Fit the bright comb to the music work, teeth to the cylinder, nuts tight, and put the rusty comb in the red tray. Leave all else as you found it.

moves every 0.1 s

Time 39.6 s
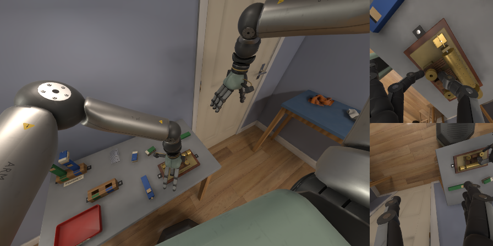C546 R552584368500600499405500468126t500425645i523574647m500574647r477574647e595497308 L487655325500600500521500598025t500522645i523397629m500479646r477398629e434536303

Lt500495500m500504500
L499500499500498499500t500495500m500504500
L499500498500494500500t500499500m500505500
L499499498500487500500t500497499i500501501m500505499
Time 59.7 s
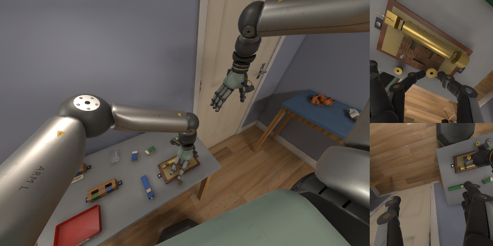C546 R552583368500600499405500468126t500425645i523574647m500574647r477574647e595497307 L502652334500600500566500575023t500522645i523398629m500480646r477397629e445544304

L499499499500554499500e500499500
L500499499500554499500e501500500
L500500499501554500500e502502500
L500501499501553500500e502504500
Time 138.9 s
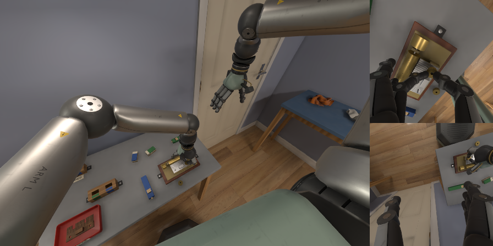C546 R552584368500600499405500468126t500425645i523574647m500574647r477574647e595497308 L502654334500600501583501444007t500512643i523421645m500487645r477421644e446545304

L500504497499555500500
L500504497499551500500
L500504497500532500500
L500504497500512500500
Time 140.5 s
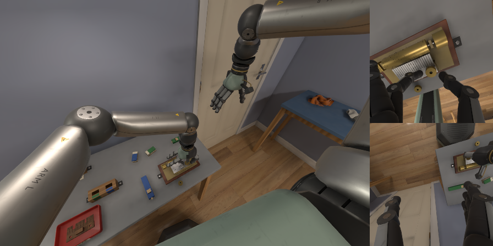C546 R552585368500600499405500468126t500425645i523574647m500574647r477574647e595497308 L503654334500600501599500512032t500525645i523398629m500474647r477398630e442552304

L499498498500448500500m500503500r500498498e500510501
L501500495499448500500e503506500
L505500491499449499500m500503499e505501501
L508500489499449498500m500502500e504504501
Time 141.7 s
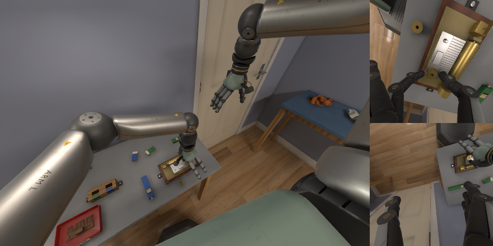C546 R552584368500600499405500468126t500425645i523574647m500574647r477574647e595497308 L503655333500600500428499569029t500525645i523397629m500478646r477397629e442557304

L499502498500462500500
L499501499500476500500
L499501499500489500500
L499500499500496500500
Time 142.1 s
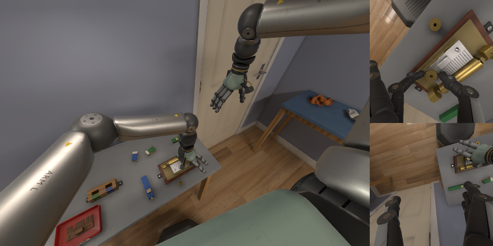C546 R552584368500600499405500468126t500425645i523574647m500574647r477574647e595497308 L503656333500600500406499535029t500525645i523397629m500478646r477397629e442558304

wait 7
L499500499
hold
hold
hold
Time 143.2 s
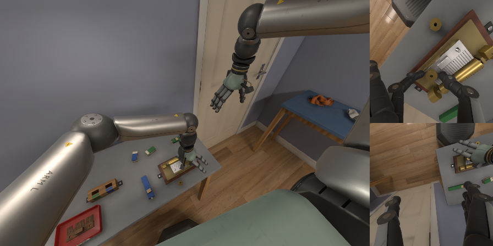C546 R552584368500600499405500468126t500425645i523574647m500574647r477574647e595497308 L503656334500600500406500535029t500525645i523397629m500478646r477397629e442558304

L499498498t500497500m500503500
L499498498500501500500t500495500m500505500
hold
L499499499500501500500t500495500m500505500
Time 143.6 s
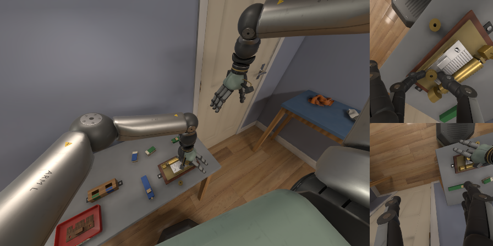C546 R552584368500600499405500468126t500425645i523574647m500574647r477574647e595497308 L503656333500600500406500535022t500521645i523397629m500481647r477397629e442558304

L499499499500502500500t500498500m500499500
L499499499500502500500t500490497i500503502m500516494r500503503
L499499498500506500500t500482492i500506505m500529486r500506505e502496500
L499499498501512500500t500475487i500506505m500539477r500506505
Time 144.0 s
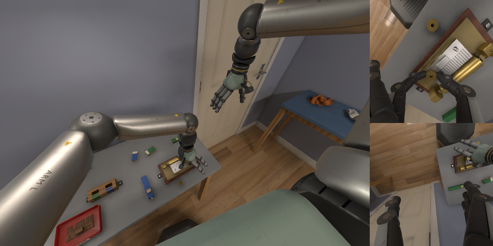C546 R552584368500600499405500468126t500425645i523574647m500574647r477574647e595497308 L502656333499600500410500543017t500519644i523401632m500483646r477401632e442557304

L499499499501519500500t500475487i500506505r500506505
L500499500500525499500t500474487i500506505m500539477r500506505
L500498500500528499500t500473486i500507505m500541475r500506505
L501498499500529500500t500470483i500507504m500544470r500507505
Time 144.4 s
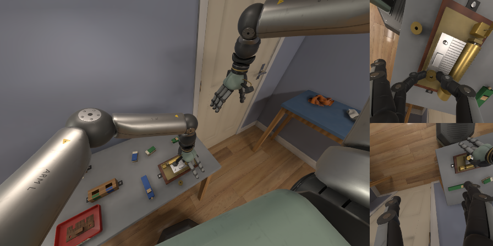C546 R552584368500600499405500468126t500425645i523574647m500574647r477574647e595497308 L502656333500600500428500569016t500518644i523407637m500484646r477406637e442554304

L501498499500530500500t500468482i500507504m500547467
L501498499500530500500t500468481i500507504m500546467e507489500
L501498499500530500500i500507504r500502501
L502498499500529499500i500507504r500503502
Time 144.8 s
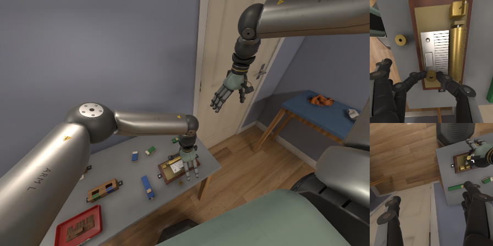C546 R552584368500600499405500468126t500425645i523574647m500574647r477574647e596497308 L502656333499600500465500594015t500518644i523415642m500484645r477411640e444550304

L502498498500529499500
L502498498500530499500
L502498498500530500500e505496500
L502498497501528500500
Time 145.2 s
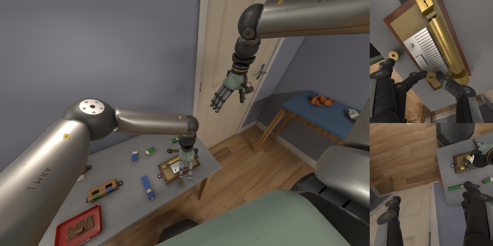C546 R552584368500600499405500468126t500425645i523574647m500574647r477574647e596497307 L502656334499600500508500600015t500518644i523420644m500484646r477414642e446547304

L502498497500517499500i500502500r500499499
L502498497500506499500
hold
Lr500502501
L500499498500500500500
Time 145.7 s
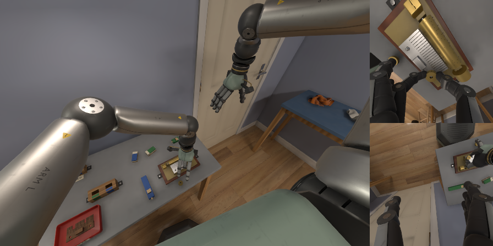C546 R552584368500600499405500468126t500425645i523574647m500574647r477574647e596497307 L502656334500600500523500597015t500518644i523422645m500484646r477413641e446546304

Li500500501r500504502
hold
hold
L499499499t500468482i500501500r500503501
hold
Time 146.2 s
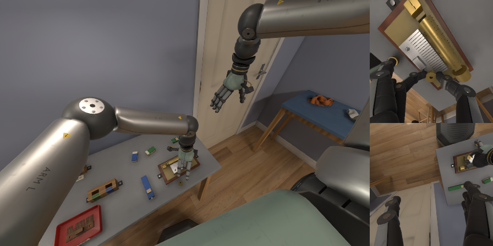C546 R552584368500600499405500468126t500425645i523574647m500574647r477574647e595497308 L502657334499600500523500597015t500517644i523422645m500484645r477418643e446546304

Lr500503501
Lr500503501
Lt500470483m500545469
L501498498t500484494m500524489r500501500
L502498497t500501500m500501500r500498499
L502498496500499499500m500499500
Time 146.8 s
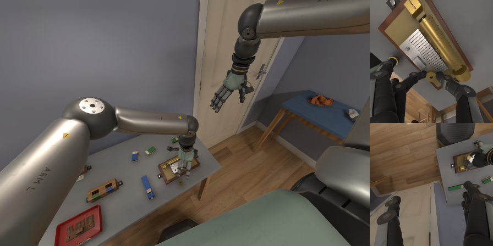C546 R552584368500600499405500468126t500425645i523574647m500574647r477574647e595497308 L502656334499600500523500597017t500519644i523423645m500483646r477422645e446546304

L502498497500498499500
L501498497500486500500t500499499r500499500
L501499497500468500500t500500499m500500499
L500500498500457500500t500501499m500498499
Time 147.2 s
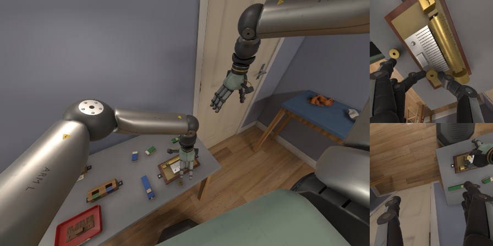C546 R552584368500600499405500468126t500425645i523574647m500574647r477574647e595497308 L503656333500600500507500600021t500521645i523423645m500482646r477420644e445549304

L499500499500453500500m500498500
L498499499501454500500
L498499498501454501500
L499499498500453500500
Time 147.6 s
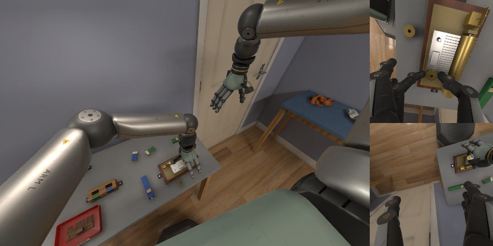C546 R552584368500600499405500468126t500425645i523574647m500574647r477574647e595497308 L502656333500600501441500580024t500522644i523423645m500480646r477420644e442556304

L500499499500453500500i500490495m500499500r500491495e502504500
L500499499500466500500t500501501i500489494r500490494
L500499499500485500500i500487493m500498501r500487492
Li500489493r500489493
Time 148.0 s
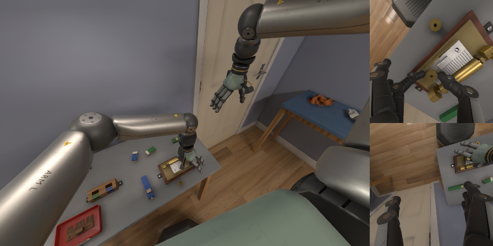C546 R552584368500600499405500468126t500425645i523574647m500574647r477574647e595497308 L503656333500600500406500535025t500522644i523414641m500480646r477412640e441557304

Lt500501501i500488492r500490493
Li500490493m500499500r500492494
Lt500501500i500492494r500495495
Lr500496497
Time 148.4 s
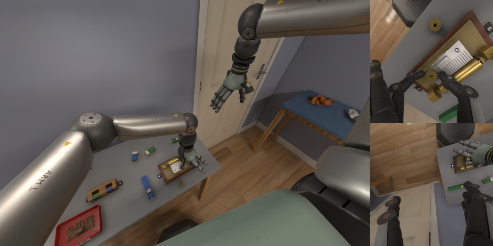C546 R552584368500600499405500468126t500425645i523574647m500574647r477574647e595497308 L503656333500600500406500535028t500524645i523400631m500478647r477400631e441557304

Li500498498
hold
hold
L499498499t500498500m500502500
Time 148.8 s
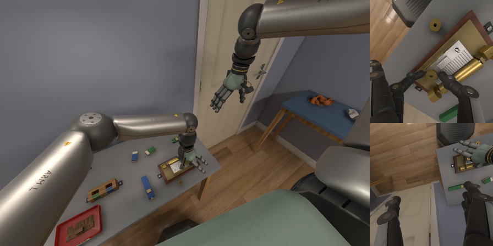C546 R552584368500600499405500468126t500425645i523574647m500574647r477574647e595497308 L503656333500600500406500535028t500524645i523400631m500478647r477398629e441557304

Lt500496500m500505500
L499498499500501500500
Lt500496500m500505500
L500499498500501500500t500496500m500501500e503496500
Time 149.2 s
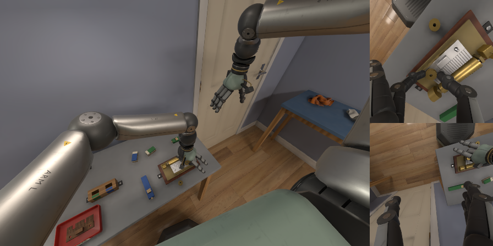C546 R552584368500600499405500468126t500425645i523574647m500574647r477574647e595497308 L503656333500600500407500536022t500521645i523400632m500481647r477398630e441557304

L500500498501502500500t500501500
L500499499501506500500t500488495i500499499m500520491r500502501
L499499499500512500500t500475488i500502501m500538478r500504504
L499499499500520500500t500466481i500505504m500547466r500506505
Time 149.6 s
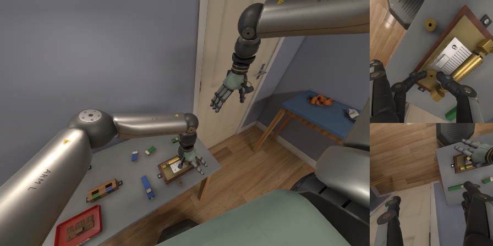C546 R552584368500600499405500468126t500425645i523574647m500574647r477574647e595497308 L503656333500600500413500549017t500519644i523403634m500484646r477400632e442555304

L499499499500526500500i500506505m500546467r500506505
L499498499500528500500i500505503r500506505
L500498499500529500500i500503502m500546468r500506505
L500499498500529500500i500502502r500507505
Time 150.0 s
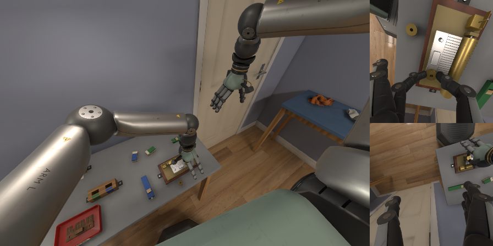C546 R552584368500600499405500468126t500425645i523574647m500574647r477574647e595497308 L503656333500600500436500577016t500518644i523410639m500484645r477406636e443552304

L500498498500529500500i500506503r500505503
L500498498500529500500i500504502r500503502
L500499498500528500500i500501501r500503502e507488500
L500498498500529499500r500505503
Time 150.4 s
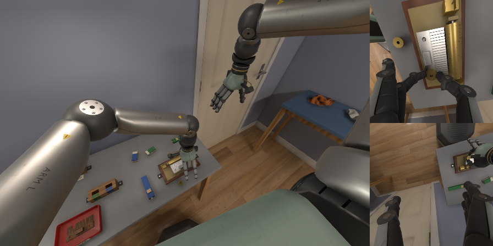C546 R552584368500600499405500468126t500425645i523574647m500574647r477574647e595497307 L502656333499600500475500597016t500518644i523417644m500484645r477411640e445548304

L500498498500528499500r500503502e502494500
L500499498500522500500e502502500
L500499498500514500500r500501500
L499498498500494500500e501500500
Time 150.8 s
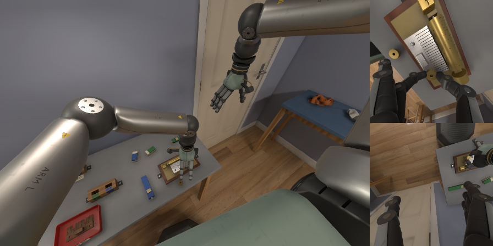C546 R552584368500600499405500468126t500425645i523574647m500574647r477574647e595497307 L502656334500600500505500600016t500518644i523413641m500484645r477415642e446546304

hold
Lr500503501
Lr500504502
hold
Lt500481492i500499499m500529486r500501501
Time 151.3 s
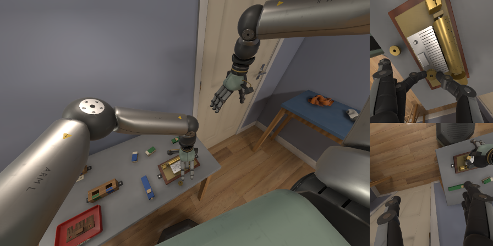C546 R552585368500600499405500468126t500425645i523574647m500574647r477574647e595497308 L502657333500600500498500600016t500518644i523413641m500484645r477419644e446547304

Lt500498499i500499500m500503499r500498499
Lt500501500m500500501
Li500499499m500499500
Lt500500499
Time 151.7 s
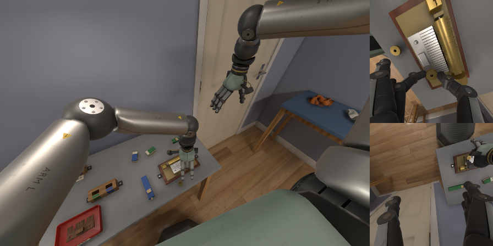C546 R552585368500600499405500468126t500425645i523574647m500574647r477574647e595497308 L502656333500600500498500600021t500521644i523413641m500482647r477417643e446547304

Lt500500499i500501501m500500499
Lt500502499i500502502m500498499
L500499499i500501501
Li500499500
Lt500501500i500495497m500498500r500495497
Lt500501501i500490493m500498501r500488493
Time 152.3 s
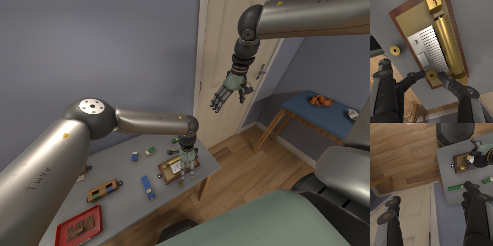C546 R552585368500600499405500468126t500425645i523574647m500574647r477574647e595497308 L502656334500600500498500600025t500523643i523413641m500480646r477416642e446547304

L499499499i500492494m500498501r500487491
L499498499t500501501i500489491m500498501r500488491
L499496499t500501501i500492493r500495496
L499492497i500492494
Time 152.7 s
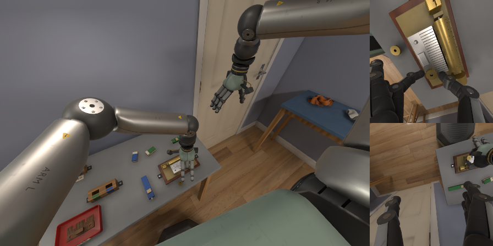C546 R552585368500600499405500468126t500425645i523574647m500574647r477574647e595497308 L502656334500600500498500600028t500524644i523404635m500478646r477405636e446546304

L498487493
L497485491501496500500r500496497
L496490491500488500500i500499499r500496497
L496496490500480500500r500496496
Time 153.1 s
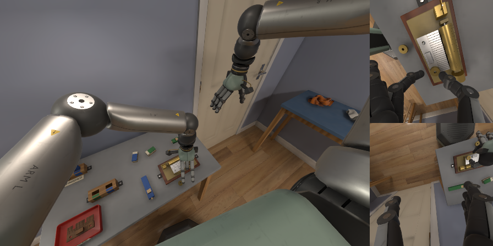C546 R552585368500600499405500468126t500425645i523574647m500574647r477574647e595498308 L501651331500600500489500599029t500525645i523398630m500478647r477401632e442544304

L496499489500474500500r500496497
L495499485500470500500r500496496
L494499482500468500500r500496496
L494499480500466500500r500498498e487508500
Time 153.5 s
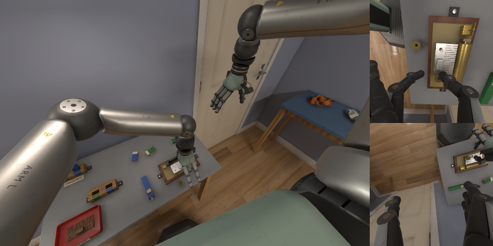C546 R552585368500600499405499468126t500425645i523574647m500574647r477574647e595498308 L499651325500600500448500586029t500525645i523398629m500478647r477398630e436548304

L493499479500465500500
L493499479500466500500
L493499480500466500500e489505499
L494499482500467500500e493498499
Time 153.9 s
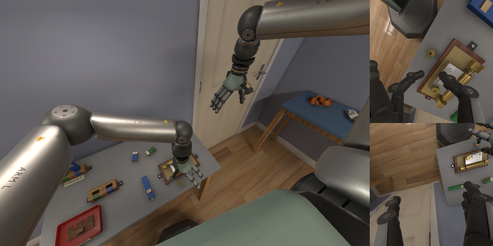C546 R552585368500600499405500468126t500425645i523574647m500574647r477574647e596498308 L497651317500600500416500554029t500525645i523398629m500478647r477397629e431551304

L495500487500467500500e494501500
L496503488500471500500e495506499
L496508487500483500500e495511499
L496513489500494500500e497513499
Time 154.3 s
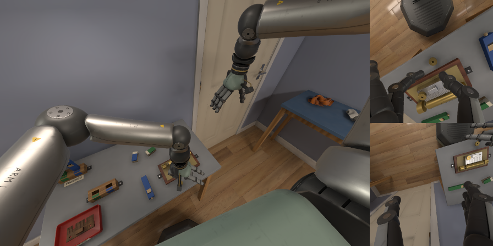C546 R552584368500600499405499468126t500425645i523574647m500574647r477574647e595498308 L495652312500600500401500512029t500525645i523398629m500478647r477397629e428552303

L498517493e499512499
L500515498e503508500
L500509498500500500500
L500501499
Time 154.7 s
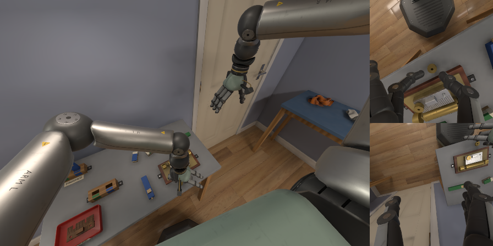C546 R552585368500600499405500468126t500425645i523574647m500574647r477574647e596498308 L494659310500600500400500509029t500525645i523398629m500478647r477397629e429557303

hold
hold
L498505499
L498511499
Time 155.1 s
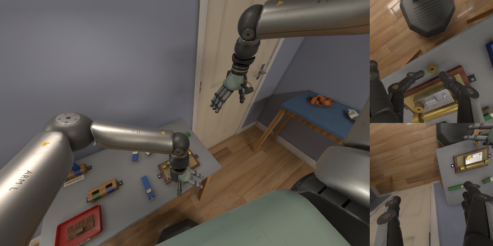C546 R552585368500600499405500468126t500425645i523574647m500574647r477574647e596497308 L494660310500600500400500509029t500525645i523398629m500478647r477397629e428557303

L499513499
L499512499
L499510499
L500507499
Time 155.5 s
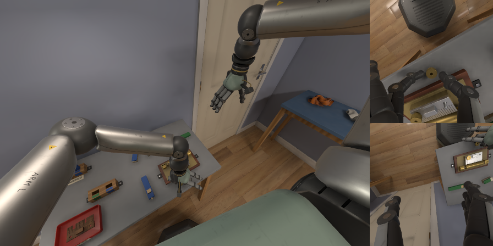C546 R552585368500600499405500468126t500425645i523574647m500574647r477574647e595497308 L494665310500600500400500509029t500525645i523398629m500478647r477397629e429561303

L500504498
hold
L499500499
hold
hold
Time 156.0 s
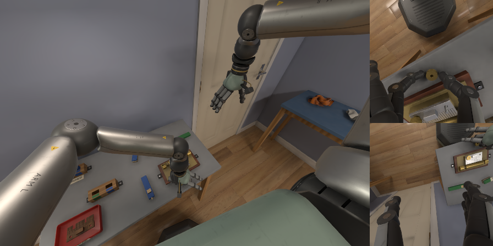C546 R552585368500600499405500468126t500425645i523574647m500574647r477574647e595497308 L494667310500600500400500509029t500525645i523398629m500478647r477397629e429562303

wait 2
Lt500496500m500503500
L498499499t500495500m500505500
Lt500495500
Lt500495500m500505500
Lt500498500m500501500
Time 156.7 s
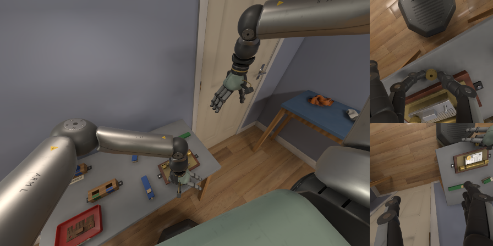C546 R552585368500600499405500468126t500425645i523574647m500574647r477574647e596497308 L494666310500600500400500509021t500520645i523398629m500481647r477397629e429562303

L500498498t500495498i500501501m500508497r500502502
L500490498500501500500t500490496i500506505m500517493r500506505
L499479499500502500500t500485494m500523490
L497466503500503500500i500506505r500506505
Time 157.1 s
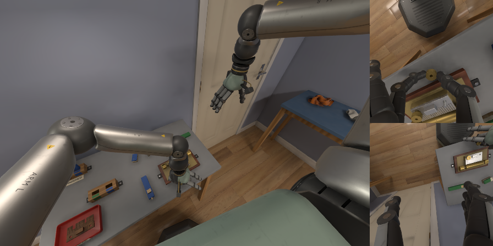C546 R552585368500600499405500468126t500425645i523574647m500574647r477574647e595497308 L494662310500600500401500511018t500519645i523402633m500483646r477401632e428559303

L495459509500503500500i500506505r500506505
L489470521500504500500i500507505r500506505
L484487531500504500500i500507505r500507505e492486499
L485497528500503500500i500507504r500507504e496492499
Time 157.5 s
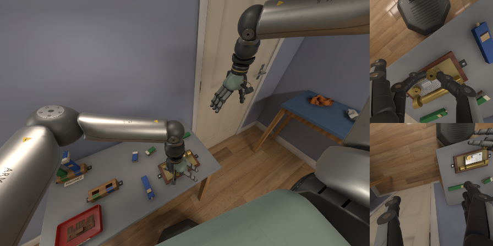C546 R552585368500600499405500468126t500425645i523574647m500574647r477574647e595497308 L490650317500600500401500516018t500519644i523408637m500483646r477407637e424550303

L490500519i500507504r500504503e498498500
L494504510i500507504r500505503e500503500
L497506504i500507504r500505503e501503501
L499504500i500506503r500502501
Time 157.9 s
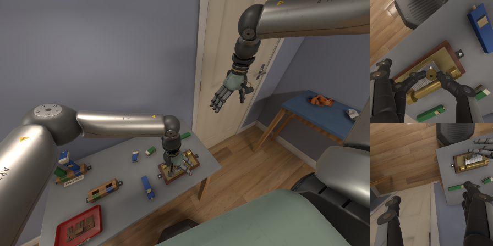C546 R552585368500600499405500468126t500425645i523574647m500574647r477574647e596497308 L487651325500600500402500518018t500519644i523417643m500483646r477414642e424550302

Lr500502501
hold
Li500503501r500502501
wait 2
L500502498r500502501
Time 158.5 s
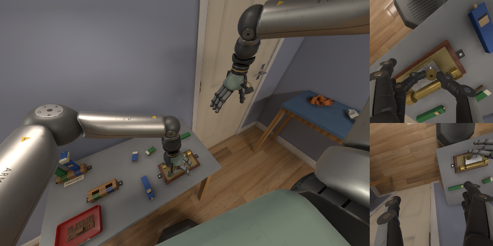C546 R552585368500600499405500468126t500425645i523574647m500574647r477574647e596497308 L487652325500600500402500518018t500519645i523423645m500483646r477417643e424550302

L500505498
L500506498
L500504498
L499502499
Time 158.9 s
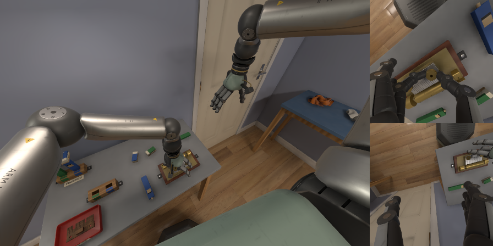C546 R552585368500600499405500468126t500425645i523574647m500574647r477574647e596497308 L487654325500600500402500518018t500519644i523423645m500483646r477418644e424552303

L499500499
hold
hold
L499500499500501500500
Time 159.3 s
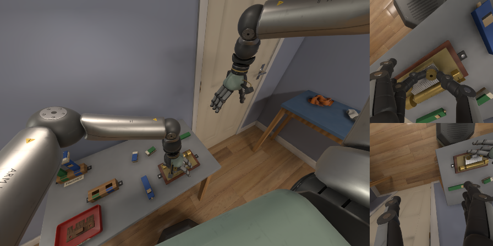C546 R552585368500600499405500468126t500425645i523574647m500574647r477574647e596497308 L487655325500600500402500518018t500519644i523423645m500483646r477418644e424552303

L499501499
L500502499500502500500
L500503499500506500500
L499503499500512500500
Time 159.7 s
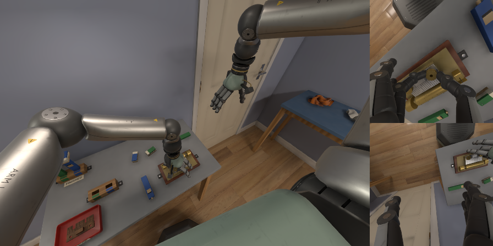C546 R552585368500600499405500468126t500425645i523574647m500574647r477574647e596497308 L487656325500600500403500522017t500519644i523423645m500483646r477418644e425552303

L499502499500523500500
L499501499500534500500
L500501499500539500500
L500501499500539500500
